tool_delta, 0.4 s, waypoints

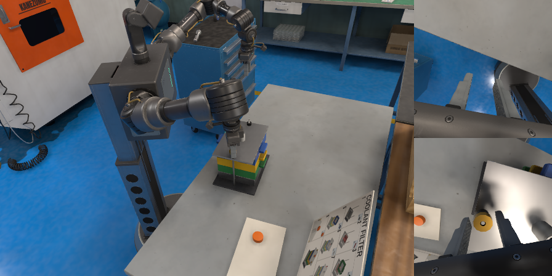R 29 818 884, 0 100 0, -7 0 100, 41. L 148 764 1450, 0 100 0, -37 0 -93, 35. Base. Camera 1041, -6 64 77, 100 9 0

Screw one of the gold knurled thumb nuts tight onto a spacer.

R500500500500500402500 L500500500
